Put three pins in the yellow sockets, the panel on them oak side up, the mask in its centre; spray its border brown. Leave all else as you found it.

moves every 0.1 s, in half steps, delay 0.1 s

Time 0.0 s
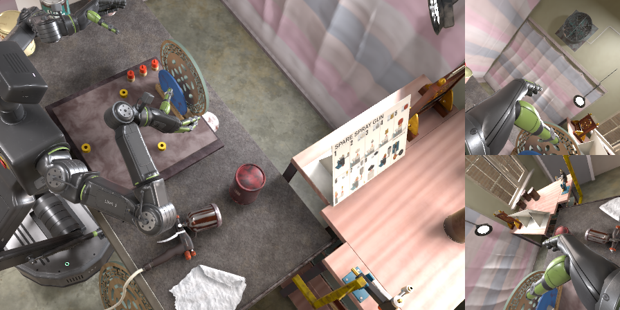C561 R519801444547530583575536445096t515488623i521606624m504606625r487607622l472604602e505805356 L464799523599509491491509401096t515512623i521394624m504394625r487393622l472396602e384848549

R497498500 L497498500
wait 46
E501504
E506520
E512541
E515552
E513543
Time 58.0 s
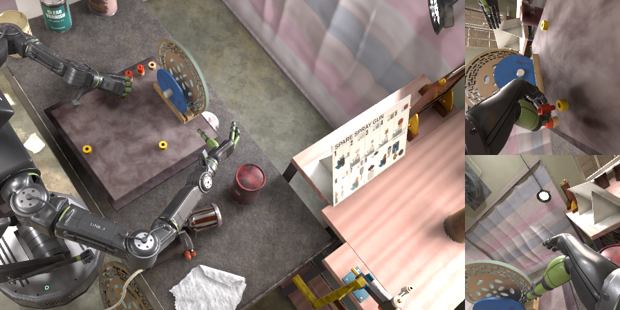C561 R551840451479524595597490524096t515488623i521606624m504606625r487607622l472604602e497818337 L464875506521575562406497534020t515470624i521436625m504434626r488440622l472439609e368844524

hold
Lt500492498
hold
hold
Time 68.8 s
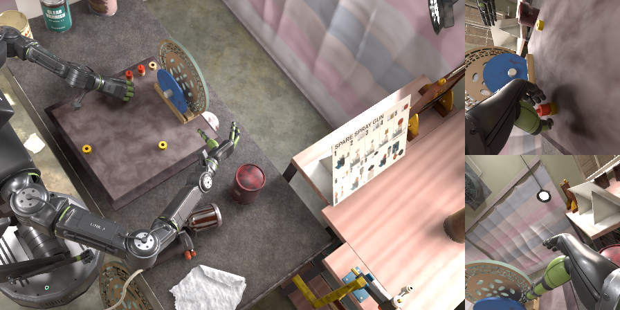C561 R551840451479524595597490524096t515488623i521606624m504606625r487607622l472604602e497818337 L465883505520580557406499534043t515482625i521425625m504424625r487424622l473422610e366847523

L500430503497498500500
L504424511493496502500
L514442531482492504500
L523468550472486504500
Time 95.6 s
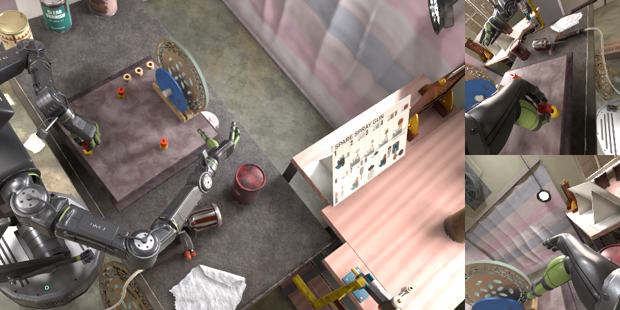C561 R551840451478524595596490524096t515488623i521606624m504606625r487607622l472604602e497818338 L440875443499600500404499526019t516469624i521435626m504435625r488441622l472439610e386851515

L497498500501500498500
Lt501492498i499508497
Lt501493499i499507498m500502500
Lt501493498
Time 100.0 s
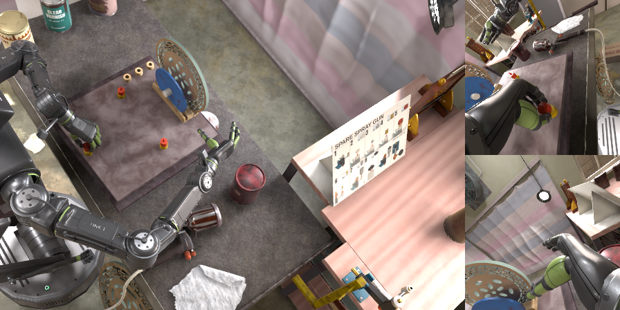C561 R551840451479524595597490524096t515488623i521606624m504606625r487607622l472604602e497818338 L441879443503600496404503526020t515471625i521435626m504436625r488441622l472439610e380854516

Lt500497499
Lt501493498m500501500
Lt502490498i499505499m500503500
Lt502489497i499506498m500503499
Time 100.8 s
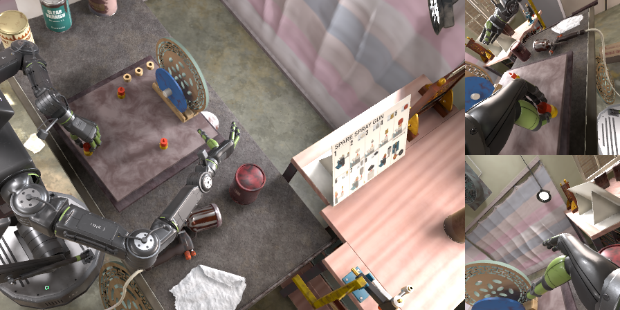C561 R551840451479524595597490524096t515488623i521606624m504606625r487607622l472604602e497818338 L441879443503600496404503526019t516469624i521435625m504436625r488441622l472439610e380854516

hold
Lt501495499i500505499
Lt501496499i500504499
Lt501497499
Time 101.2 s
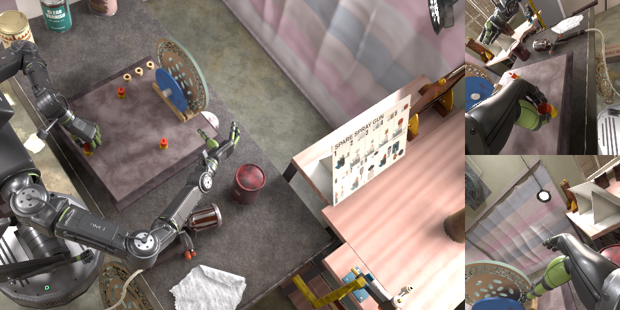C561 R551840451479524595597490524096t515488623i521606624m504606625r487607622l472604602e497818338 L441879443503600496404503526020t515470624i521435626m504436625r488441622l472439610e380854516

hold
Lt500496499
hold
hold
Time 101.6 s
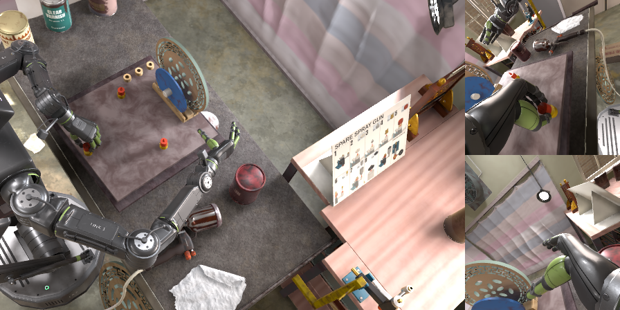C561 R551840451479524595597490524096t515488623i521606624m504606625r487607622l472604602e497818338 L441879443503600496404503526020t516471624i521435626m504436625r488441622l472439610e380854516

L497504500
L497512500
L497514500
L497512500t501496499i500503499m500500499
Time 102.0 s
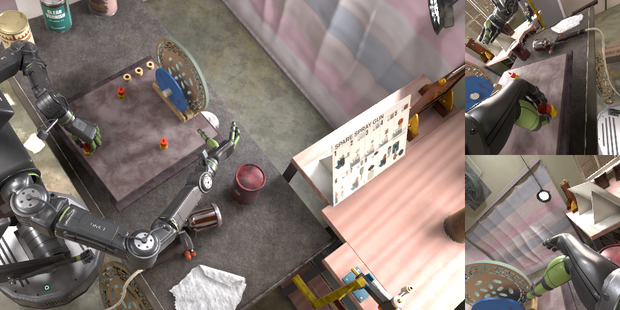C561 R551840451479524595597490524096t515488623i521606624m504606625r487607622l472604602e497818338 L441881443503600496404503526020t515471624i521435626m504436625r488441622l472439610e379855516

Lt500499500i500501500m500500499
Lt500501500i500499500m500499500r500499500l500499500
Lt500504500i500497500m500497501r500496500l500496500
Lt500506500i500495500m500495501r500494500l500494500
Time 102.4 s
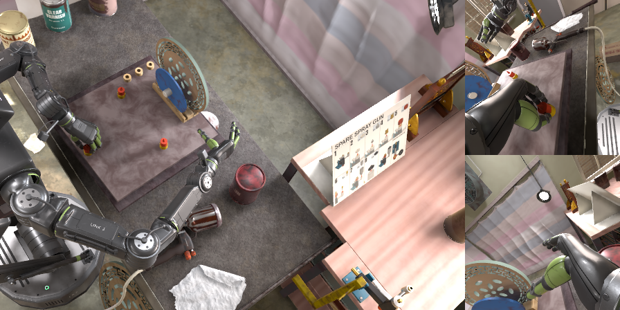C561 R551840450479524595597490524096t515488623i521606624m504606625r487607622l472604602e497818338 L441882443503600496404504526022t515471624i521434626m504435625r488441622l472439610e378856516

Lt500510500i500490500m500490500r500488500l501488500
Lt500507500i500493500l501489500
Lr500490500l500490499
hold
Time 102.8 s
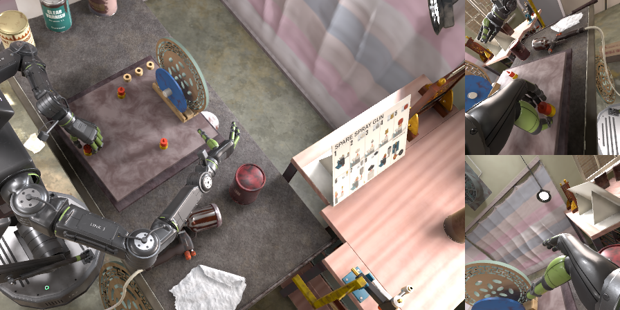C561 R551840451479524595597490524096t515488623i521606624m504606625r487607622l472604602e497818338 L441882443503600496404503526040t515480624i521425626m504426625r488430622l473427610e378856516

hold
L497496500
L497478500
L497454500
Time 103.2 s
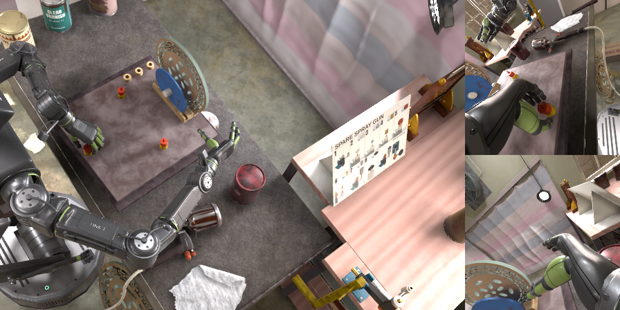C561 R551840451479524595597490524096t515488623i521606624m504606625r487607622l472604602e497818338 L441882443503600496404503526042t515482624i521425626m504424625r487424622l473422609e378855516

L499434502498500499500
L498426509497498498500t500502500i500498500m500498500r500498500l500498500
L504436538489490494500
L507454568480482490500
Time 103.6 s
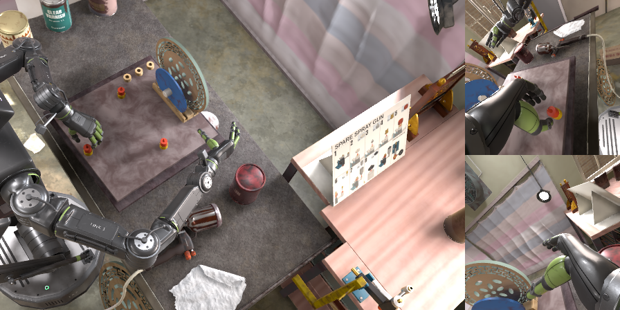C561 R551840450479524595597490524096t515488623i521606624m504606625r487607622l472604602e497818338 L441870444504600495403505526043t515482624i521424626m504424625r487424622l473421609e383850517

L508470583474478488500
L508480583472478487500
L510486583474478485500
R499498502t500505501i500495501m500494500r500494500l500496502 L510486583474476485500
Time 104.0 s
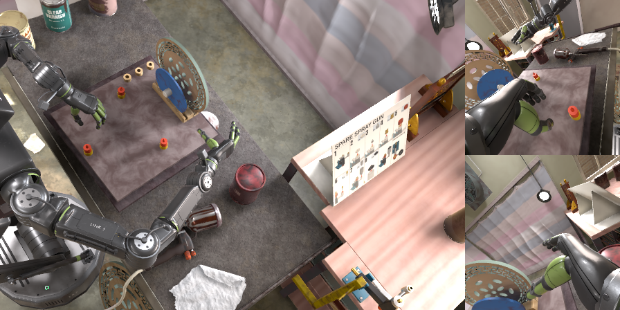C561 R551839451478524595596490524096t515488623i521606624m504606625r487607622l472604602e497818338 L444863459513597480402515510045t515483624i521423626m504422625r487422622l473420609e363846524

R498502513t500512501i500488501m500488500r500488500l500491505 L510486583474476485500
R495504526500498500500t500512501i500486501m500488500r500488500l500493504 L512486581474478488500
R493506532t500512500i500489500m500488500r500488500l501494503 L510486580474478488500e438474499
R494504535501496498500t500512500i500489500m500488500r500488500l501490503 L509486582475476486500
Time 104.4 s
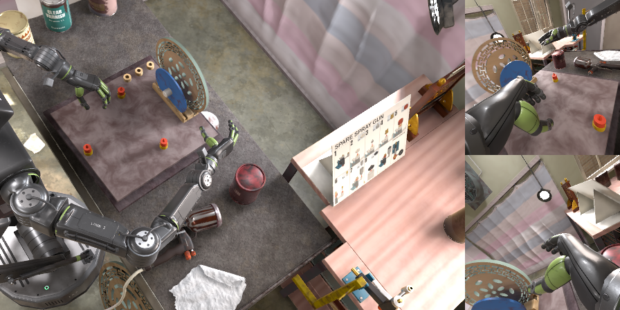C561 R551840453478524595596490525081t515499624i521593626m504595625r488595622l472597606e498819340 L447860476527589464404525489046t515483624i521423626m504422625r487422622l473420609e344843524

R492506534t500512500i500489500m500488500r500488500l500489502 L508486579474476485500
R492504534501498498500t500502500i500499500m500497500r500495500 L510486577472478487500
R493508532500498500500t500509500i500497500m500498500r500495500l500494500 L511486578474478488500
R495506534t500503500i500496500m500495500r500496500l500495500 L510486580475478486500
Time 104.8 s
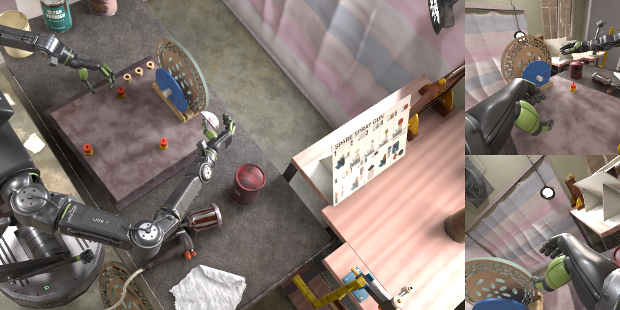C561 R550842461476523594596490527056t515511624i521582626m504582625r488582622l472585609e499821346 L450856493542578453410529468046t515483624i521423626m504422625r487422622l473420609e334838523

R495506534500498500500t500503500m500495500 L510486577475478486500
R495506534501496498500t500503500m500499500 L510486577475476486500
R493504532t501516498i500492499m500497499 L512486577474476488500
R493506532t500503500i500497500m500498500 L516488575472478487500
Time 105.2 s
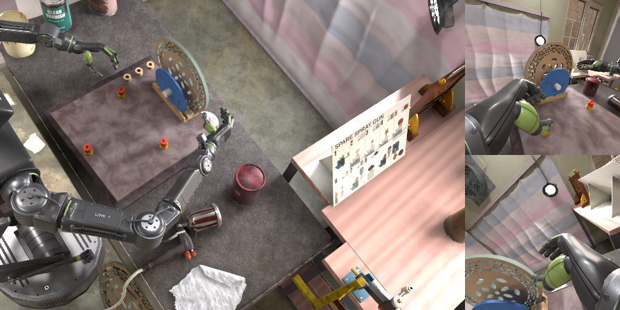C561 R549844469474523594595489529048t515515625i521578626m504579625r488578622l472580609e501822353 L453853510557563448420529447046t515483624i521423626m504422625r487422622l473420609e330837523

R494506531500498500500t500496500i500501500m500499500 L526488572474478485500
R495502526 L536488572475476486500
L550488567474476488500
R499500502 L562490564474478488500
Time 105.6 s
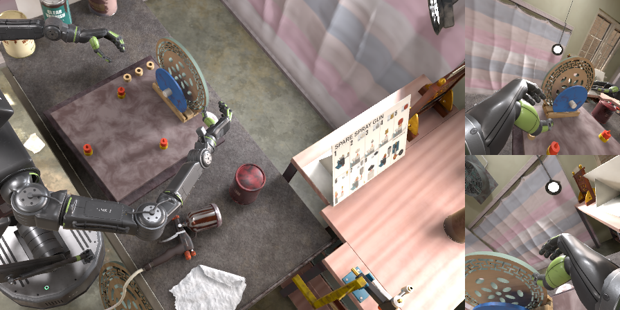C561 R548845476473523593595489531044t515518624i521577626m504577625r488578622l472580609e501824359 L460850526571547448433524430046t515483624i521423626m504422625r487422622l473420609e334841522

L576490555477478488500
L587492548480480490500
L586496535483484492500
L576498525488488493500
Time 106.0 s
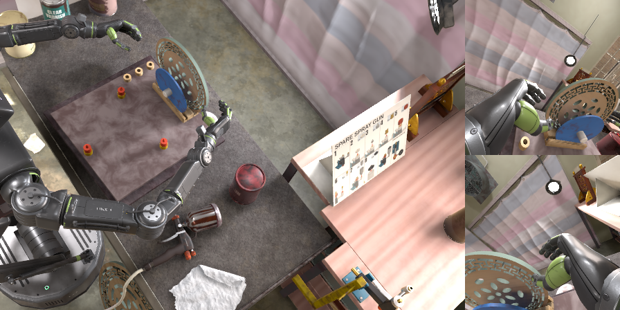C561 R548845476473523593595489530046t515516624i521577625m504578625r488578622l472580609e501824360 L476848539582531453446515417046t515483624i521423626m504422625r487422622l473420609e350850522

L555496516491490496500e563510492
L536496509495492496500
L515496504497496498500
hold
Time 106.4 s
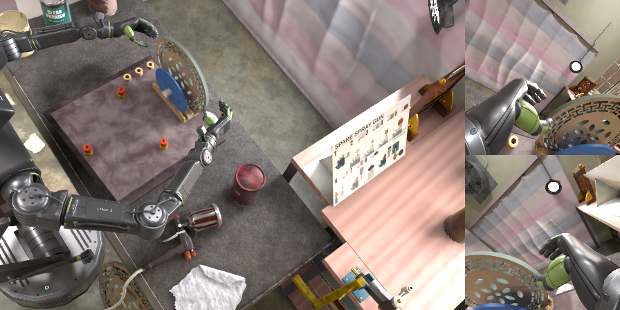C561 R548846476473523593595489530046t515516624i521577625m504578625r488578622l472580609e501824360 L489848544587524456453510412046t515483624i521423626m504422625r487422622l473420609e364853520

hold
hold
L500498497
hold
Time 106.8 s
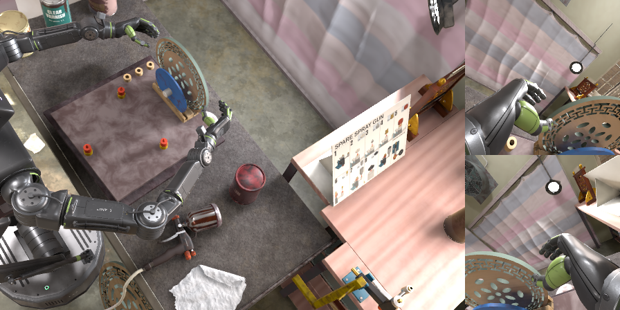C561 R548845476473523593595489530046t515516624i521577625m504578625r488578622l472580609e501824360 L490848544587524456453510412046t515483624i521423626m504422625r487422622l473420609e365853520

hold
L501496496
hold
hold
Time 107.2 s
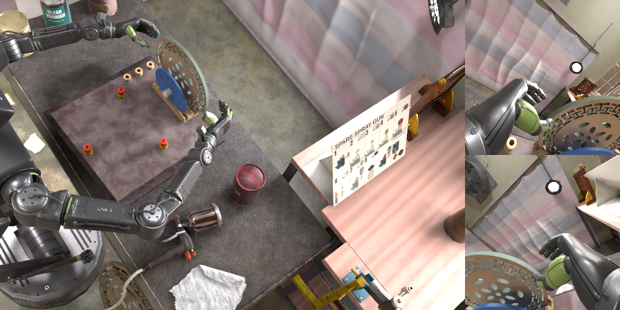C561 R548845476473523593595489530046t515516624i521577625m504578625r488578622l472580609e501824360 L490848544587524457453510412046t515483624i521423626m504422625r487422622l473420609e365853520

hold
hold
hold
hold
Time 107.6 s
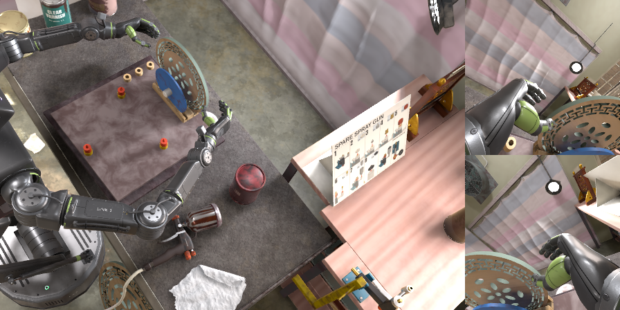C561 R548845476473523593595489530046t515516624i521577625m504578625r488578622l472580609e501824360 L490848544587524456453510412046t515483624i521423626m504422625r487422622l473420609e365853520

hold
hold
hold
hold
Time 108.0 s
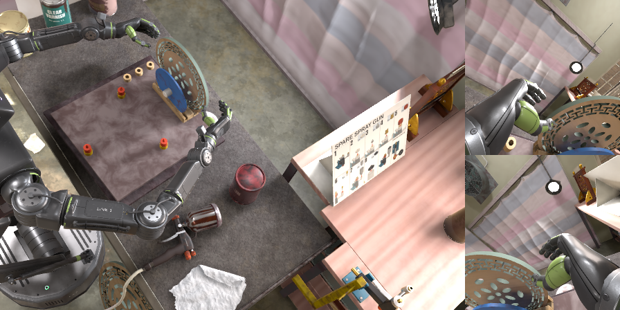C561 R548845476473523593595489530046t515516624i521577625m504578625r488578622l472580609e501824360 L490848544587524456453510412046t515483624i521423626m504422625r487422622l473420609e365853520

hold
hold
hold
hold
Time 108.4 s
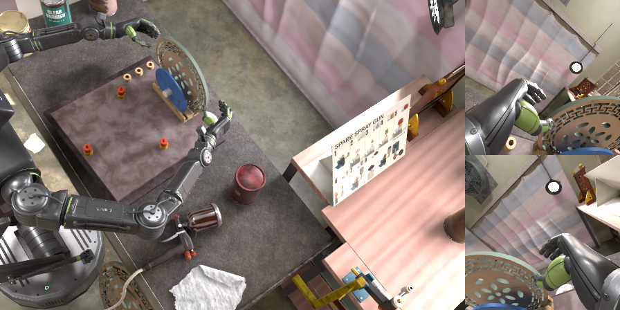C561 R548845476473523593595489530046t515516624i521577625m504578625r488578622l472580609e501824360 L490848544587524456453510412046t515483624i521423626m504422625r487422622l473420609e365853520

hold
hold
hold
hold
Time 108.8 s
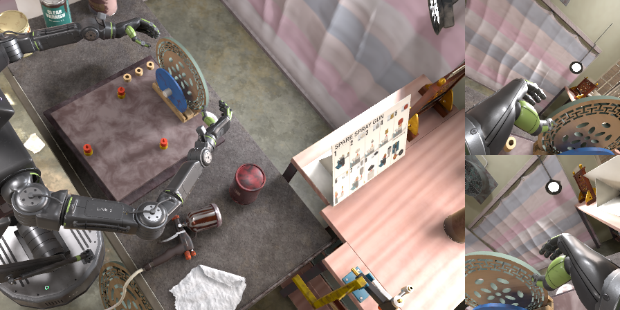C561 R548845476473523593595489530046t515516624i521577625m504578625r488578622l472580609e501824360 L490848544587524456453510412046t515483624i521423626m504422625r487422622l473420609e365853520

hold
hold
hold
hold
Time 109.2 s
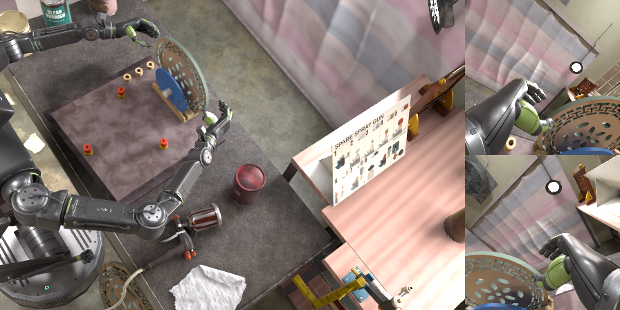C561 R548845476473523593595489530046t515516624i521577625m504578625r488578622l472580609e501824360 L490848544587524456453510412046t515483624i521423626m504422625r487422622l473420609e365853520

hold
hold
hold
hold
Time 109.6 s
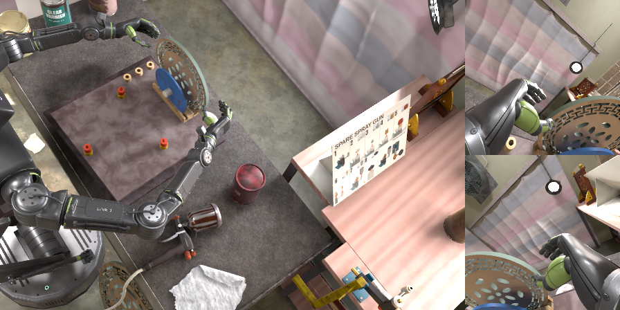C561 R548845476473523593595489530046t515516624i521577625m504578625r488578622l472580609e501824360 L490848544587524456453510412046t515483624i521423626m504422625r487422622l473420609e365853520

hold
hold
hold
hold
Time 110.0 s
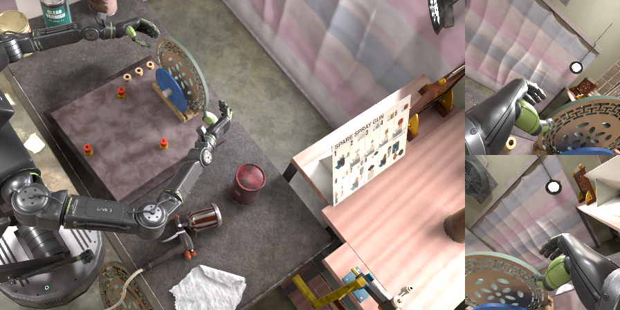C561 R548845476473523593595489530046t515516624i521577625m504578625r488578622l472580609e501824360 L490848544587524456453510412046t515483624i521423626m504422625r487422622l473420609e365853520

hold
hold
hold
hold
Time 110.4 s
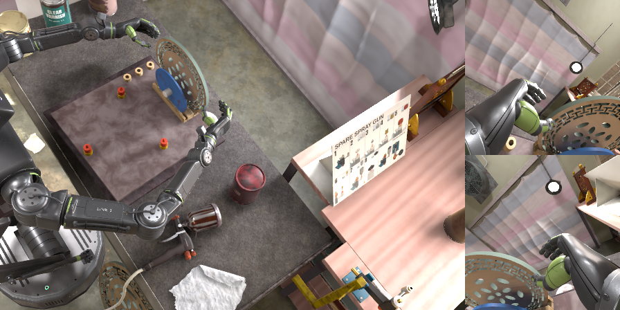C561 R548845476473523593595489530046t515516624i521577625m504578625r488578622l472580609e501824360 L490848544587524456453510412046t515483624i521423626m504422625r487422622l473420609e365853520

hold
hold
hold
hold
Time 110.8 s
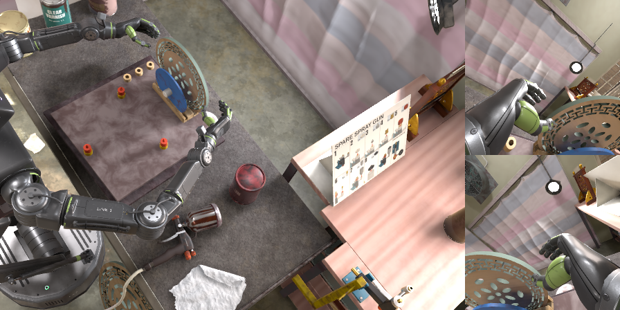C561 R548845476473523593595489530046t515516624i521577625m504578625r488578622l472580609e501824360 L490848544587524456453510412046t515483624i521423626m504422625r487422622l473420609e365853520

hold
hold
hold
hold
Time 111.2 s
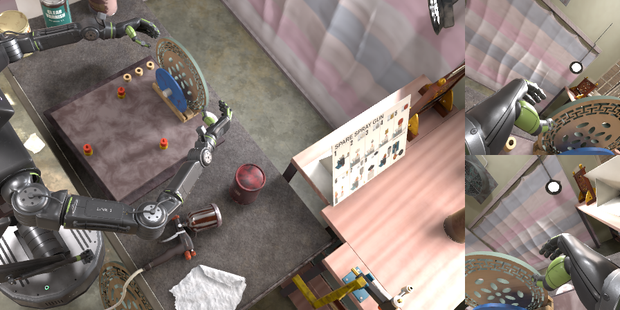C561 R548845476473523593595489530046t515516624i521577625m504578625r488578622l472580609e501824360 L490848544587524456453510412046t515483624i521423626m504422625r487422622l473420609e365853520

hold
hold
hold
hold
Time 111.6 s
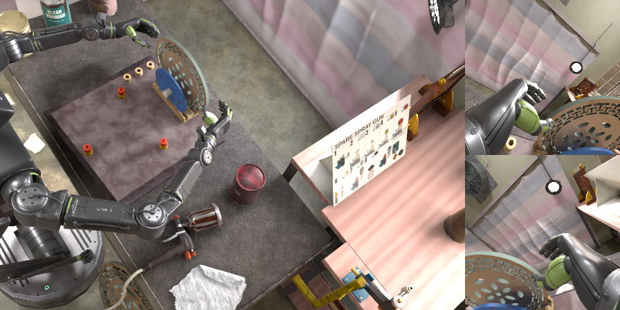C561 R548845476473523593595489530046t515516624i521577625m504578625r488578622l472580609e501824360 L490848544587524456453510412046t515483624i521423626m504422625r487422622l473420609e365853520

R498496499
R500494503501502498500
R504492505501506496500
R506494505501508496500
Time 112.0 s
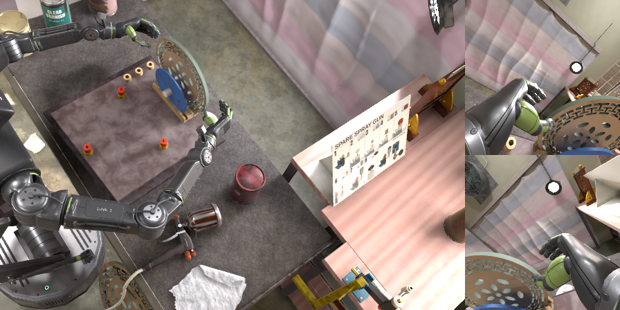C561 R548845476473523594595488530046t515516624i521577625m504578625r488578622l472580609e501824360 L490848544587524456453510412046t515483624i521423626m504422625r487422622l473420609e365853520

R509494504501510498500
R512494504500510500500
R512498501497510500500
R510500497496508502500e492534507
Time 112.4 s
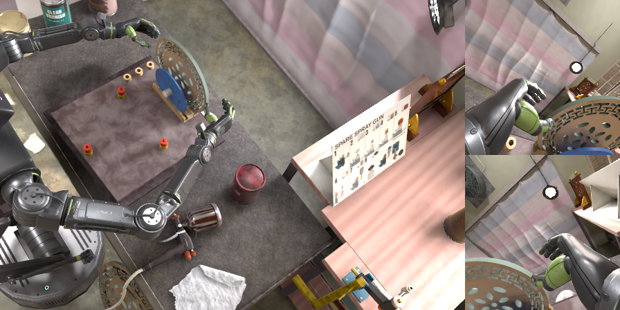C561 R551844478480523595596487524046t515516624i521577625m504578625r488578622l472580609e500830361 L490848544587524456453510412046t515483624i521423626m504422625r487422622l473420609e365853520

R505504494496504502500e489544504
R501506488495500504500e488546503
R498508486496496505500e486542502
R495504484499492502500e486538502
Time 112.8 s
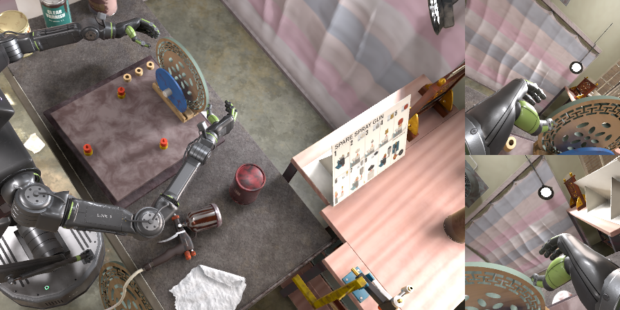C561 R553845477482526595597490521046t515516624i521577625m504578625r488578622l472580609e498838361 L490848544587524456453510412046t515483624i521423626m504422625r487422622l473420609e365853520

R492502481502492501500e486538499
R490498480503490500500e486534499
R490496480504490498500e487530500
R493494482504492498500e490524500
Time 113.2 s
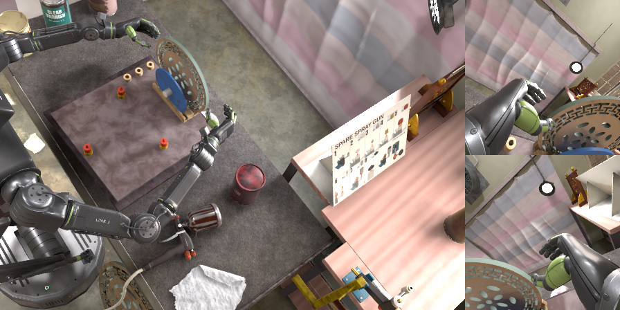C561 R552846473476525594596491527046t515516624i521577625m504578625r488578622l472580609e495846360 L490848544587524456453510412046t515483624i521423626m504422625r487422622l473420609e365853520

R495496486504494498500
R496496492
hold
hold
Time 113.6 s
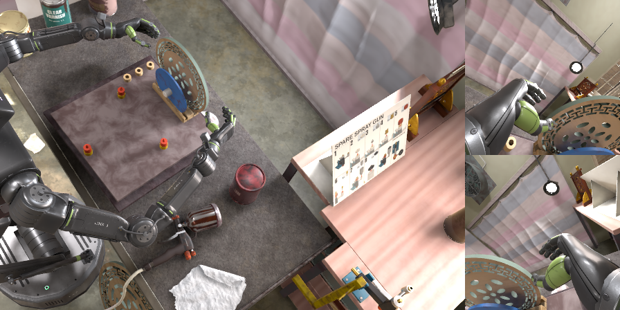C561 R551845470472523593594489531046t515516624i521577625m504578625r488578622l472580609e494850360 L490848544587524456453510412046t515483624i521423626m504422625r487422622l473420609e365853520

hold
hold
hold
hold
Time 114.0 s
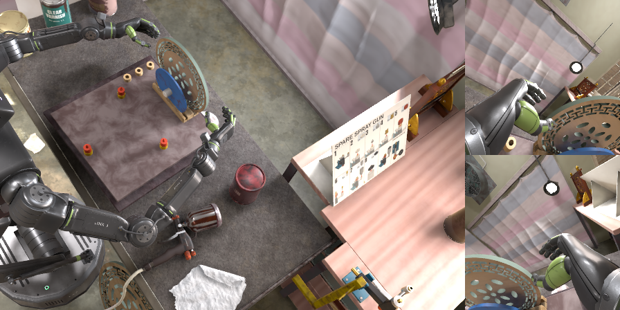C561 R551845470472523593594489531046t515516624i521577625m504578625r488578622l472580609e494850359 L490848544587524456453510412046t515483624i521423626m504422625r487422622l473420609e365853520

hold
hold
hold
hold
